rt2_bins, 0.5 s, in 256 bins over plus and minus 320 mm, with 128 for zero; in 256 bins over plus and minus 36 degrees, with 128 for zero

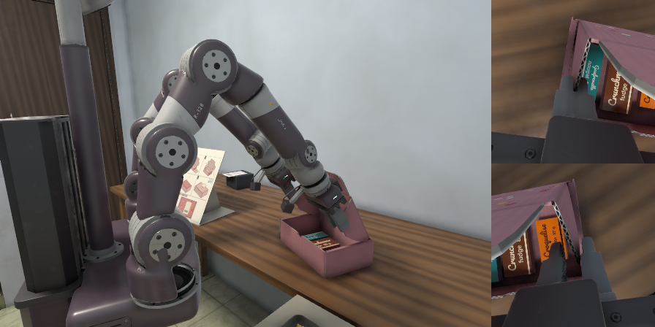R 495 -167 141, 54 0 -84, 1 -100 0, 20. L 496 49 143, 55 0 -84, 0 -100 0, 3. Base. Camera 21 -713 446, 37 91 -20, 92 -38 -3

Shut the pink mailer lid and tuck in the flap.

0 105 133 145 127 153 128 217 128 128 128 128 128 128 243 128 128 128
